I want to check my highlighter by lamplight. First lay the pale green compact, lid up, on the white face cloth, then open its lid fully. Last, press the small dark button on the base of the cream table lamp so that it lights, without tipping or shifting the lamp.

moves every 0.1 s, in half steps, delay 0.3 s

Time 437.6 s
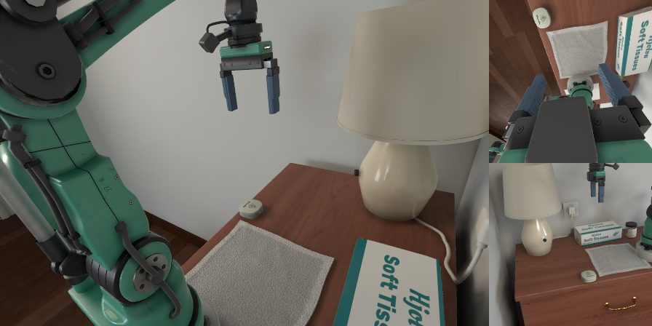C526 R502527357500600500581500442076

hold
R499508504500508500500
R497520509500522500500
R493536519500536500500
R491550526500550500500
R490562530500560500500
R488568531500562500500
R487574533500564500500
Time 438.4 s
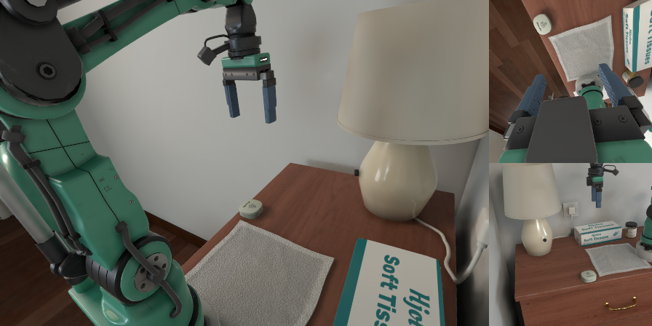C526 R501534360500600500565500424076

R489578534500566500500
R488584537500566500500
R488590537500566500500
R486598538502564499500
R486602538502562499500
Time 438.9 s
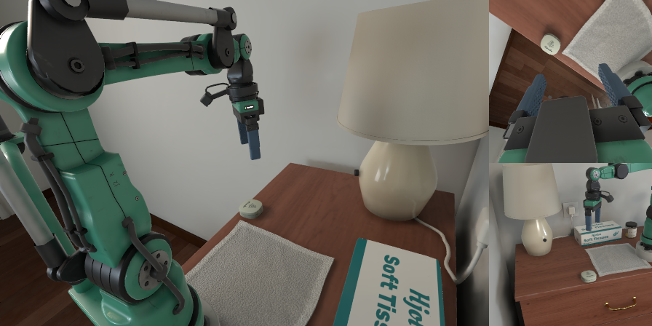C526 R498554369500600499512499401076

R488598535500556500500
R489592533501550502500
R491578526500540500500
R493558519500528500500
R497534511500516500500
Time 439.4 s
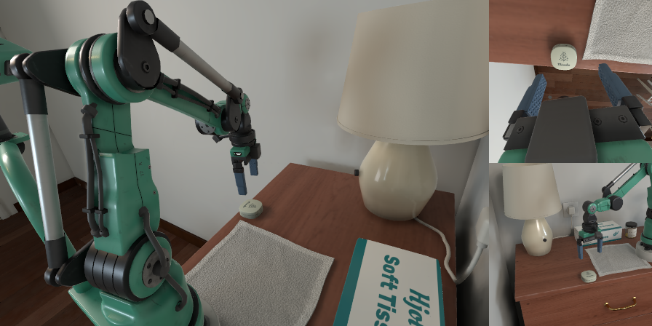C526 R495580379500600500459500409076

R499514504
hold
hold
R500520500
R501542502
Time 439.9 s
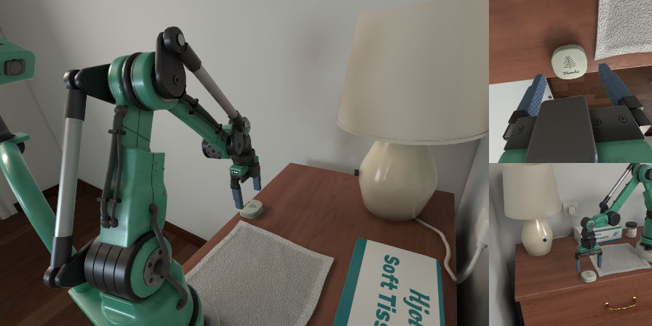C526 R494589381500600500447500415076

R501550502
R500540500
R500524500
R500508500
hold
R500500500500500500496
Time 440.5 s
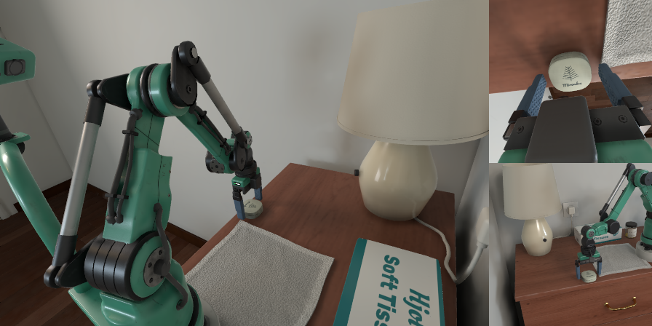C526 R494598382500600500447500415076

hold
hold
hold
R500500500500500500496
hold
R500500500500500500496
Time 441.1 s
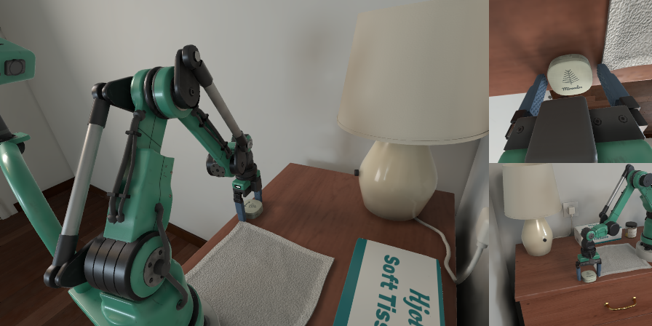C526 R494599382500600500447500415072

hold
R500500500500500500496
hold
R500500500500500500496
hold
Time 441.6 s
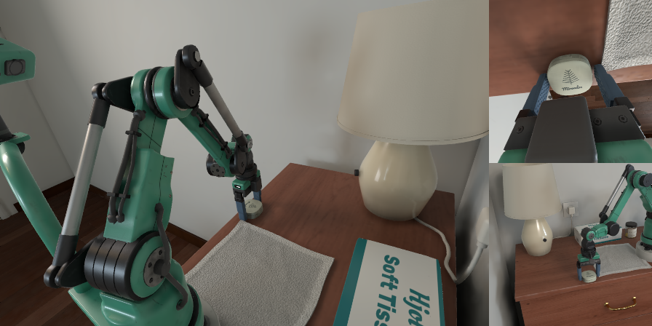C526 R494599382500600500447500415060

R500500500500500500496
hold
R500500500500500500496
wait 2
R501480498
R503460491500502500500
R514452471500504500500
R524458447500508500500
R533470428500510500500
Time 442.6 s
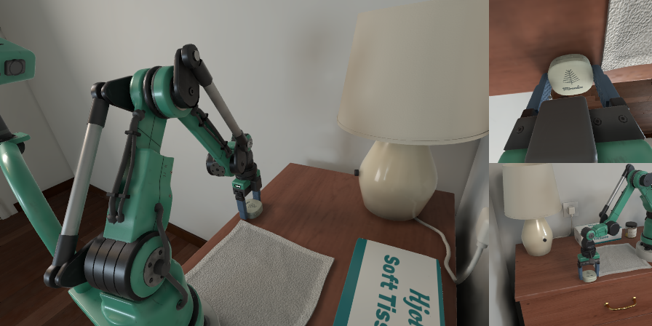C526 R494596381500600500447500415057

R539484415500510500500
R539494409500512500500
R539500409500512500500
R540508411498512501500
R539514415498510499500
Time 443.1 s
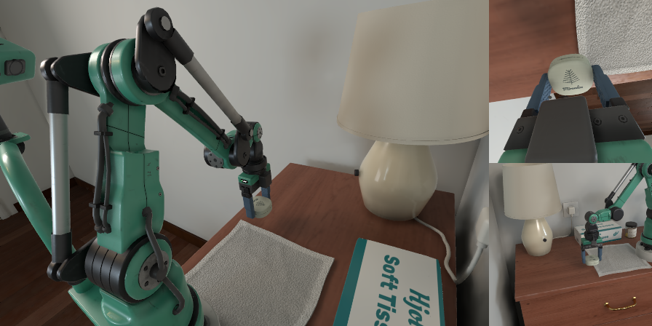C526 R502588364500600500440500420057

R530526433499508498500
R518536457500506500500
R510538478
R504532493
R502518499
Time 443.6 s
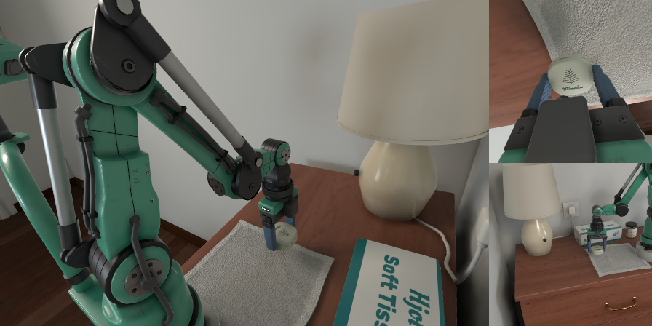C526 R511592344500600501433500426057

R500506500
hold
hold
R500500500500500500511
hold
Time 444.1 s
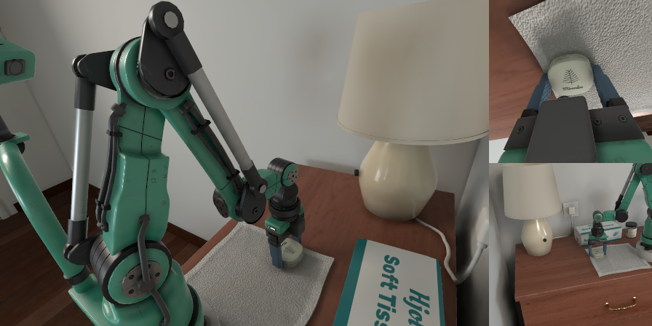C526 R511597342500600500432500426057

hold
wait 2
R500498500507500508500
R499496502516500518500
R499494502525500526500
R498492501528500531500
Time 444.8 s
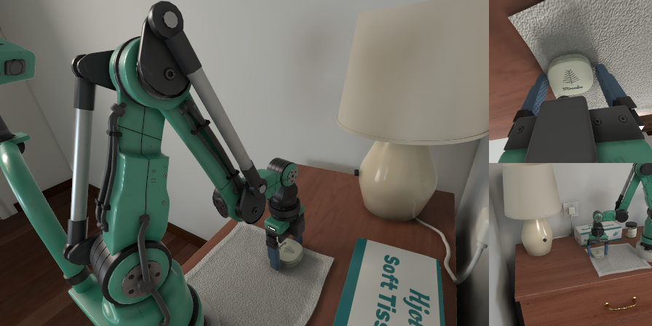C526 R511597342499600501432500426068

R498492501531500533500
R496492501530500531500
R498492501525500526500
R498492501518500520460
R500496500510500512460
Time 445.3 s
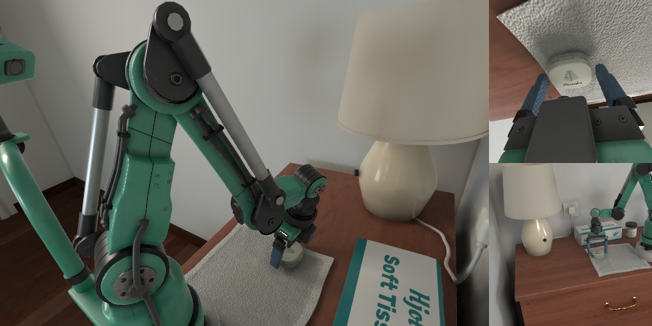C526 R511595342474594524432500426068

R500500500503500503460
hold
R500500500498500501460
R500500500498500501490
R500500500500500500490
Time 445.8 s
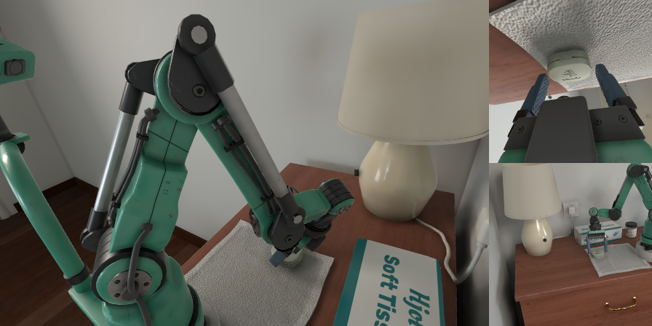C526 R511594342463586534432501426057

R500500500500500500490
hold
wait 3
R500494500496500493500
R500490500490500486500
R499484502479500477500
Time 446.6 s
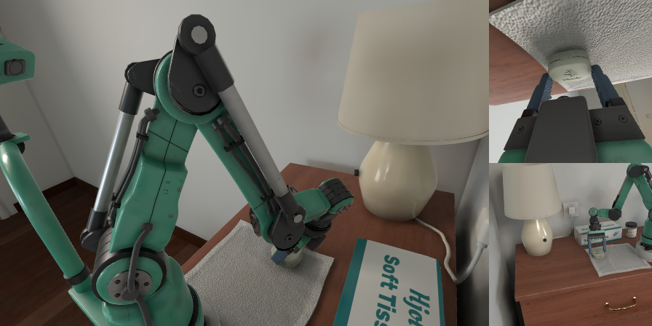C526 R511594342463587534432500426056

R497482505470502469500
R493486506466502462500
R494492508463500461500
R494498508463500459500
R494500508463502459500
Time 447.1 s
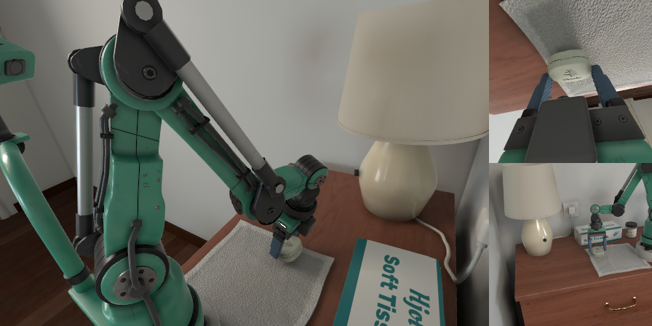C526 R510591343484598514432500427056

R494502508463502459500
R497502509461500460500
R497500509461500460500
R496500507463502459500
R495504506466502462500
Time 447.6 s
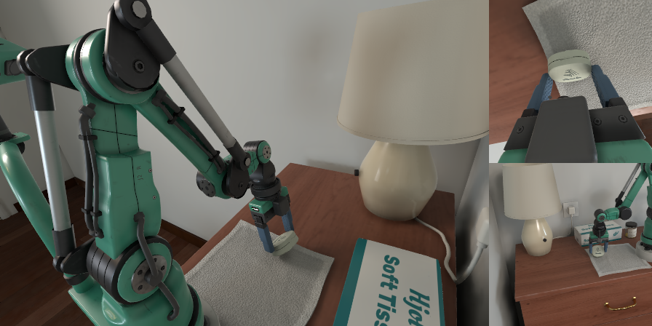C526 R509591345521595479431500427056

R499506502469500467500
R501508502476500476500
R500508500485500484500
R498508501491500492500
R495506504
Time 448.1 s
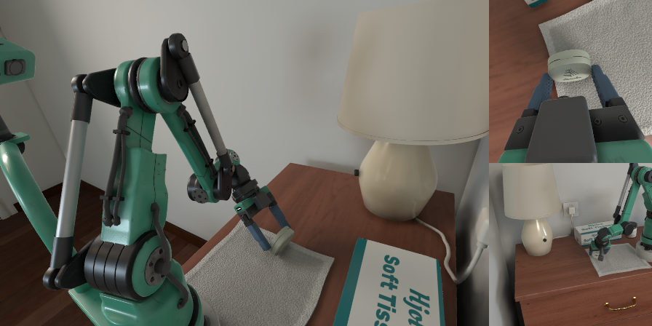C526 R508592347548574454431500428056

R495504506
R495504506504500505500
R493506506507500508500
R493506506509500510500
R493504506512500511500
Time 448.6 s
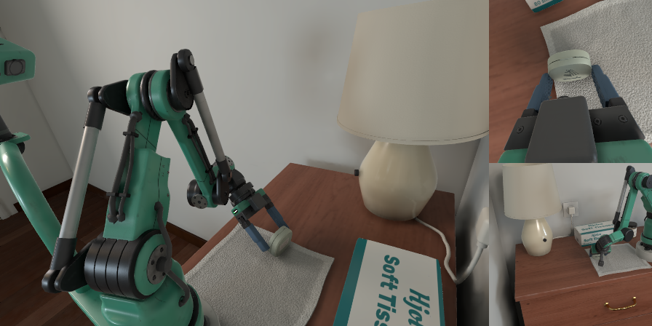C526 R507593347551571451431500428056

R493502506513500515500
R493502506516500518500
R492502507518500520500
R490500509518500520500
R487500512521500523500
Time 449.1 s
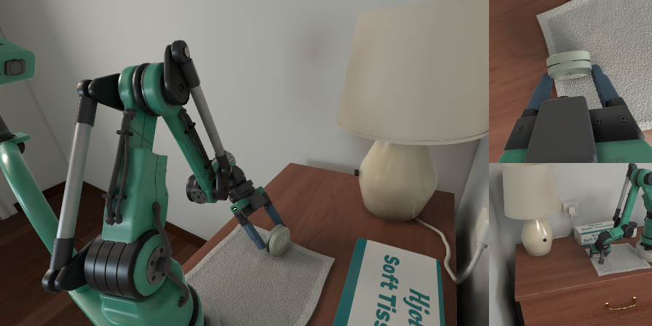C526 R505593349544580458431500428056

R484500515525500526500
R482498518525500528500
R482498518525500528500
R484498515525500526500
R485500513521500521500
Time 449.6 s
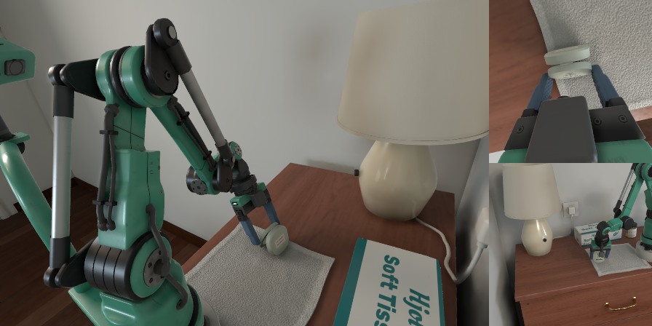C526 R502592353526593475431500428056

R488500510518500518500
R493500506512500511500
hold
hold
hold
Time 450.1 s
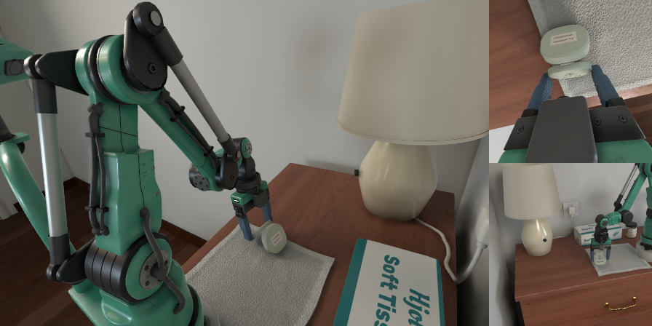C526 R498592356509599492431500428056

R500500500500500500516
hold
hold
hold
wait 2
R503502497494500493500
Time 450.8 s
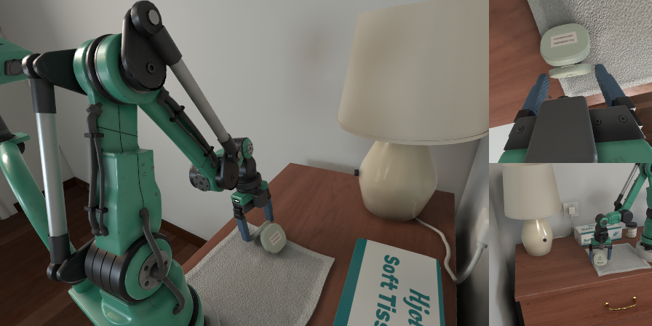C526 R498592356509599492431500428072

R508502493485500484500
R515504487475500474500
R521506479464500465500
R522506477461500460500
R523504479460500458500
R520502482466500462500
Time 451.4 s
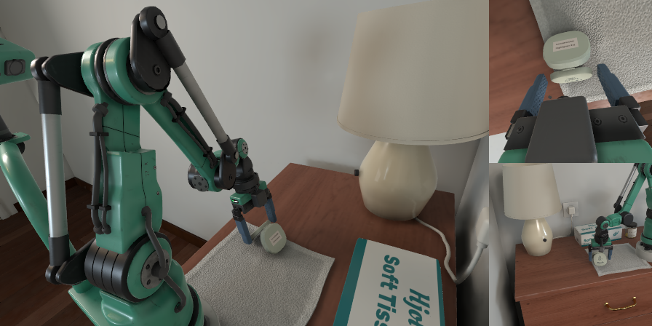C526 R501593354522595479431500428072

R514502485472500471500
R510502491482500482497
R505500496491500492500
hold
hold
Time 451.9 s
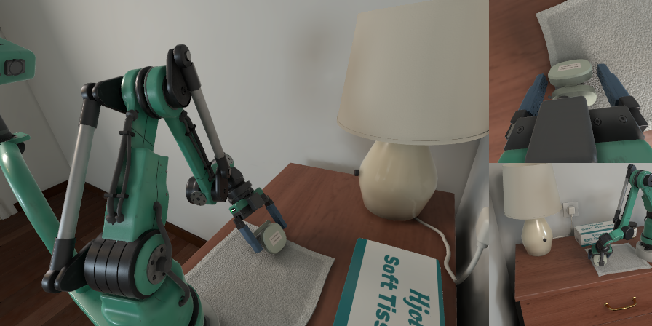C526 R506594349550573453431500428072

R500500500501500502497
hold
R500500500500500500497
hold
R500500500500500500497
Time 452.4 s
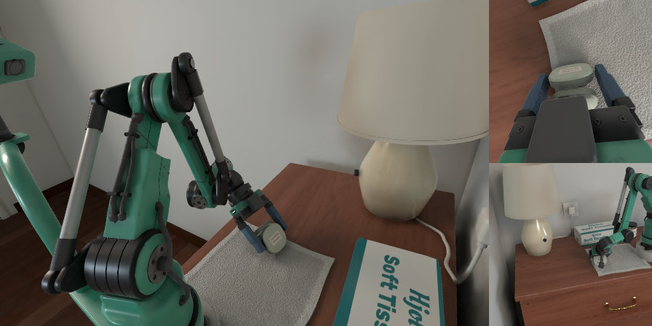C526 R506594348551571451431500428066

hold
R500500500500500500497
hold
R500500500500500500497
hold
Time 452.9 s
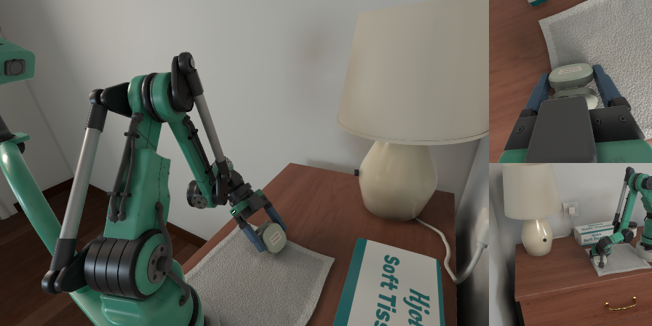C526 R506594348551571451431500428057

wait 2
R500494500506500505500
R500490500511500509500
R499492498518500520500
R501494496528500529500
R504496493534500538500
R504498493537498539500
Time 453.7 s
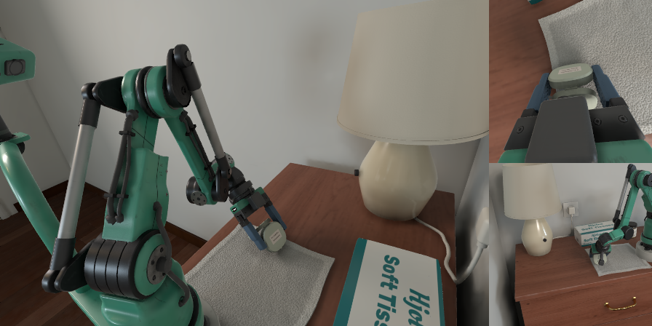C526 R506592348546578457431500428057

R504500493537498539500
R506500492537498539500
R507500489537498541500
R505498490537498541500
R506500492536500537500
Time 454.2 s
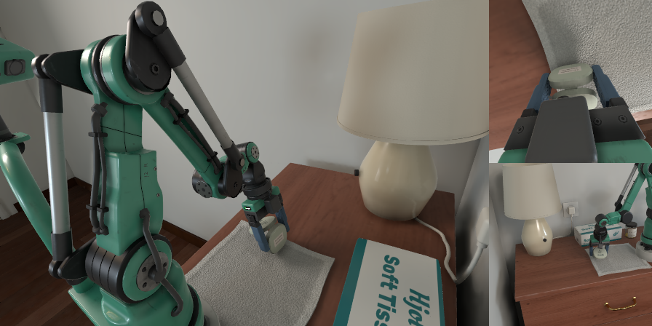C526 R507592346514598487432500427057

R506504492536500537500
R505508494534500536500
R503510497531500534500
R505512496529500533500
R505514494526500530500
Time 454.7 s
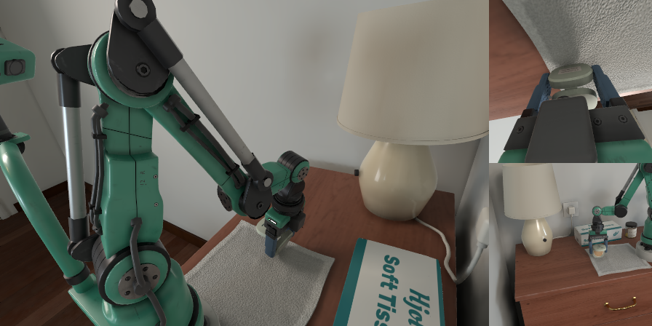C526 R509593344479596520432500426057

R505514494523500527500
R505514496519500521500
R503512497510500512500
R501510498
hold
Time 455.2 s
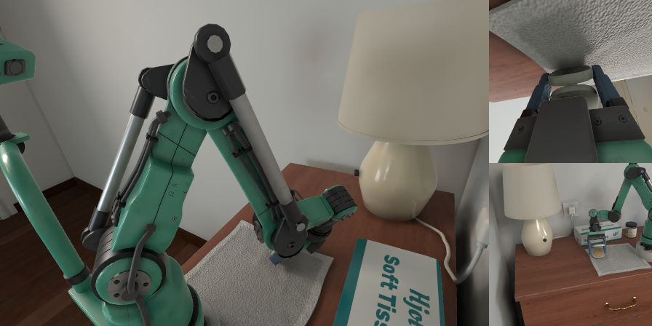C526 R510596343456580541432500427058

R500504500
hold
hold
hold
R498502501500500500519
